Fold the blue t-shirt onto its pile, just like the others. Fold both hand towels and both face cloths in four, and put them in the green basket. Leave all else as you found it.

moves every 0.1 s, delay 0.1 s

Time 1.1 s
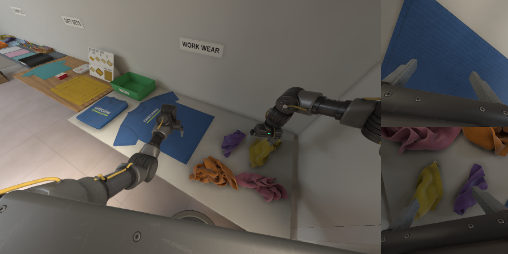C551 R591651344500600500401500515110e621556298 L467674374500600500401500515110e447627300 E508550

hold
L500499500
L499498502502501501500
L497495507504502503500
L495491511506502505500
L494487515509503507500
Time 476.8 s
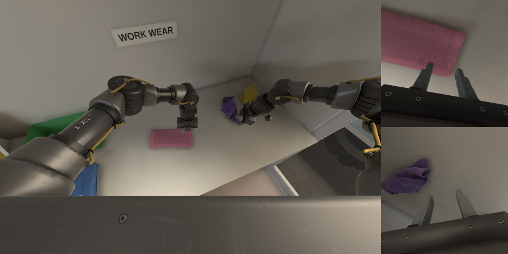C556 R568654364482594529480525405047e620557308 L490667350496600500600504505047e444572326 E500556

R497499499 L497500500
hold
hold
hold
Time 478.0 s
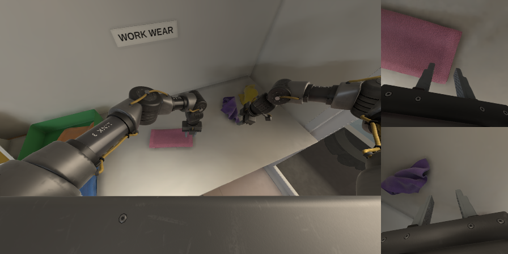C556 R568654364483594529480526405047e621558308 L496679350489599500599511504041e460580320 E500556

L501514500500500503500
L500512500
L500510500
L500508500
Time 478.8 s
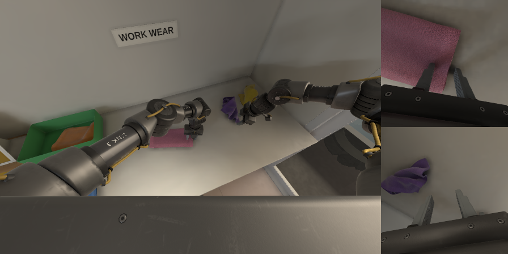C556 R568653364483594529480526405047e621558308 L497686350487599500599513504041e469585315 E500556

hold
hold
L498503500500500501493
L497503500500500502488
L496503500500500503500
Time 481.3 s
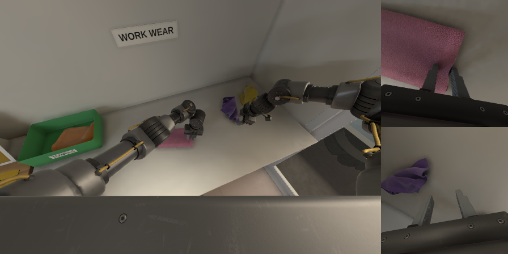C556 R568653364483594529480526405047e621558308 L496686350483599500598517503027e460603308 E500556

L497502499500500502500e497511492
L496502499500500504490e503502497
L496502500500499506500
L496502501500499507493
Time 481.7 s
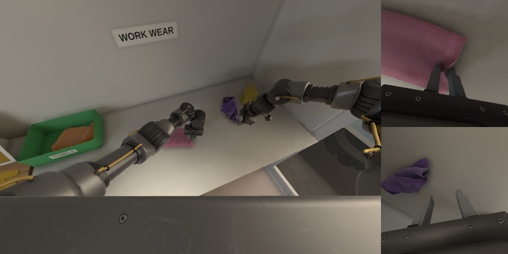C556 R568653364483594529480526405047e621558308 L495686350478598499598522503017e461605307 E500556

L495502501500500508500
L496502500500500507495
L496502500500500505495
hold
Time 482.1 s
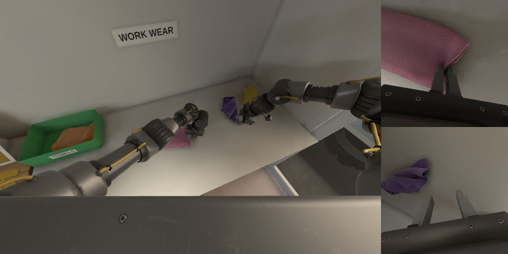C556 R568653364483594529480526405047e621558308 L494686350469595499595531503006e466602307 E500556

hold
hold
L498502500500500500490
hold
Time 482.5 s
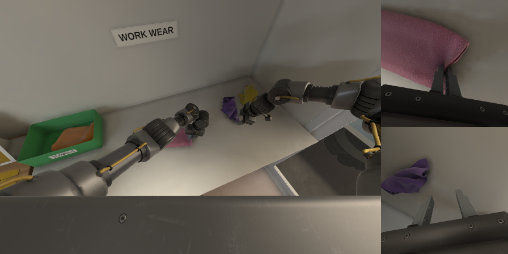C556 R568653364483594529480526405047e621558308 L494686350468595499595532503005e466601307 E500556

hold
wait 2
L498501500500499496500
L497499500500499493500
L496498500500500491500
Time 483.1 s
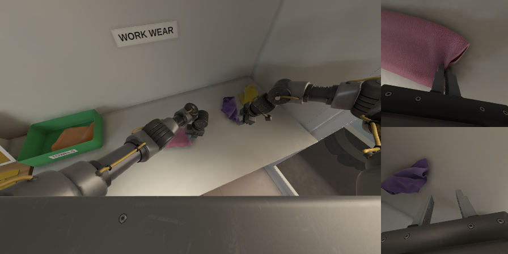C556 R568653364482594529480526405047e621558308 L494685350473596499596527503005e463603307 E500556

L496497500500500491500
L496496500500500491500
L497496500500499492500
L498497501500499495500
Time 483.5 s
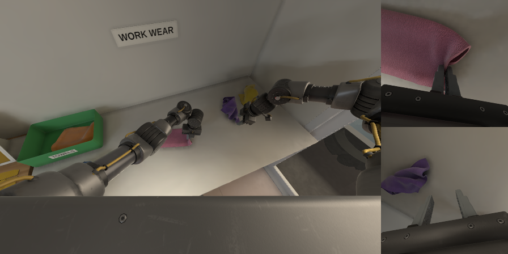C556 R568653364483594529480526405047e621557308 L493684350485599500599515503005e456608306 E500556

hold
L500499501501500499500
L500500500
hold
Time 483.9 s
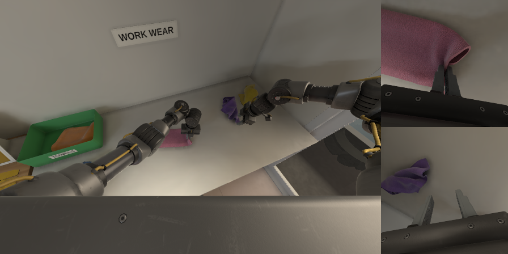C556 R568653364483594529480526405047e621557308 L492684350487599500599513504005e455609306 E500556

hold
hold
Le500491507
Le501484512
Le502482513
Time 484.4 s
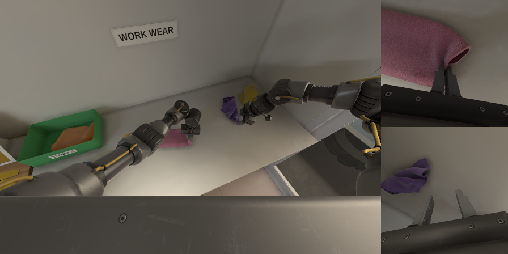C556 R568653364483594529480526405047e621558308 L492684350486599501599514503005e455605308 E500556

Le502483512
Le503484511
Le503485509
Le503486508
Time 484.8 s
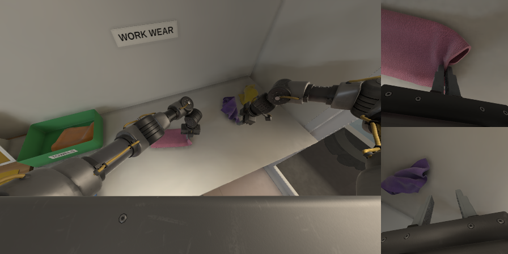C556 R568653364483594529480526405047e621557308 L492683350486599500599514504005e456599313 E500556

Le503486507
Le504487506
Le504487506
Le504487507
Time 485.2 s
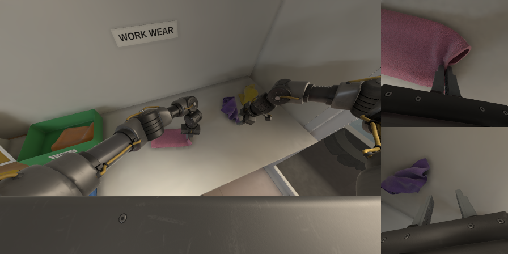C556 R568654364483594529480526405047e621558308 L492684350486599500599514504005e457593315 E500556

Le503487507
Le503487506
Le503487505
Le503486505
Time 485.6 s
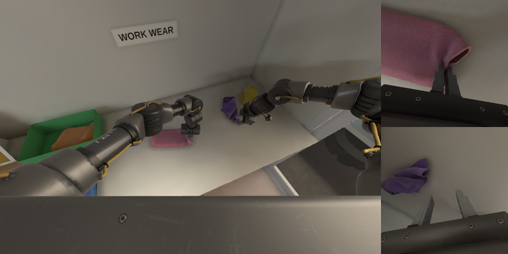C556 R568653364483594529480526405047e621557308 L492684350486599500599514504005e459588318 E500556

Le504486505
Le504485505
Le505484505
Le506483505
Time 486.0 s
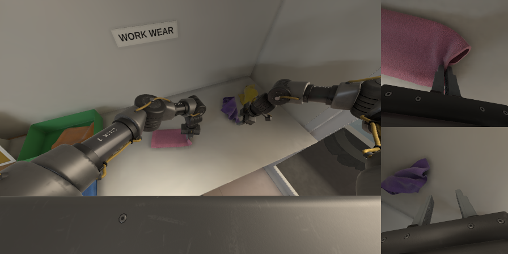C556 R568654364483594529480526405047e621558308 L492684350486599500599514504005e461581320 E500556

Le506484504
hold
hold
L500500499
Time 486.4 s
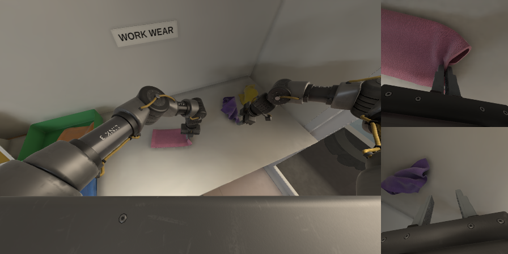C556 R568653364483594529480526405047e621558308 L492683350486599500599513504005e462577320 E500556

hold
hold
hold
L499496500499500499500
L499492501
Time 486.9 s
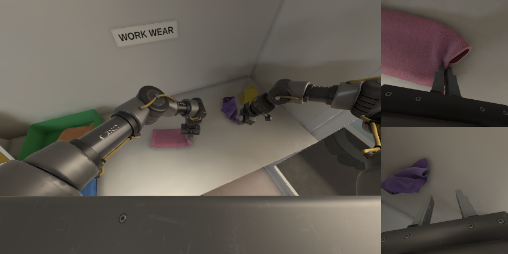C556 R568653364483594529480526405047e621558308 L492683350487599500599513503005e462577321 E500556

L497488501500500497500e483493508
L496485500500500496500e477491510
L494483501500500496500
L493483501500500496500
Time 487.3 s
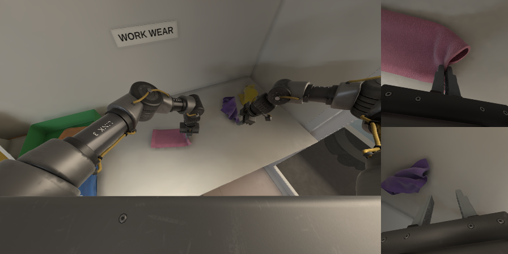C556 R568654364483594529480526405047e621558308 L491678350490600500599510503005e454573324 E500556

L491484500500500496500
L489483500500500495500
L487484499500500495500
L486485499500500495500
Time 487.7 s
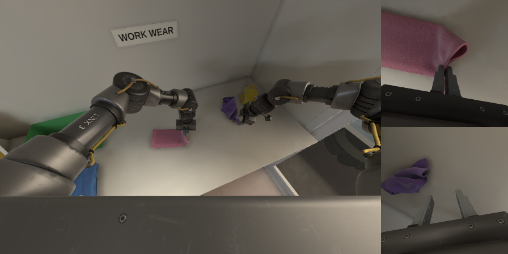C556 R568654364482594529480526405047e621558308 L487671350496600500600504503005e442567328 E500556

L486487499499500495500
L485488500500500494500
L484489499500500494500
L483489499500500494500
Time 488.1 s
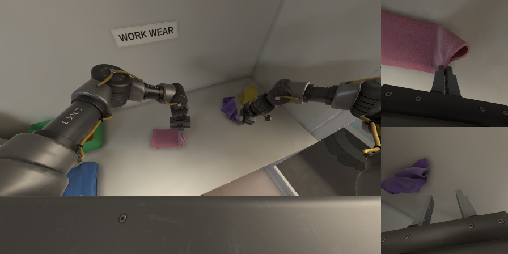C556 R568654364482594529480526405047e621558308 L481666350503600500600497503005e429563329 E500556

L482489499500500494500
L480490499500500494500
L483492499500500495500
L488495499500500496500
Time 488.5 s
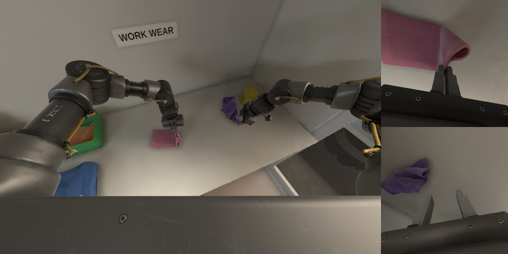C556 R568654364483594529480526405047e621558308 L473662349511599500599489503005e416561328 E500556

L494498500
hold
hold
hold
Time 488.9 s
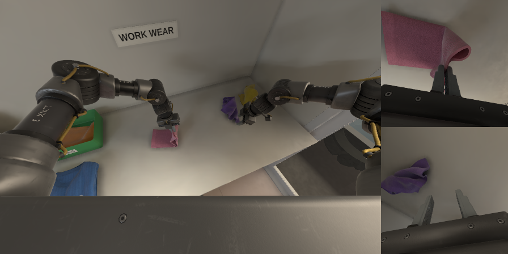C556 R568654364483594529480526405047e621558308 L471661349514599500599486503005e413560328 E500556

L500500499500499499500
hold
L500499500500500499500
hold
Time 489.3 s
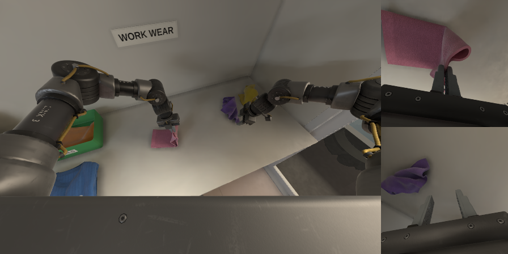C556 R568654364483594529480526405047e621558308 L471661349514599500599486504005e413561328 E500556

hold
hold
hold
hold
L495500500500500498500
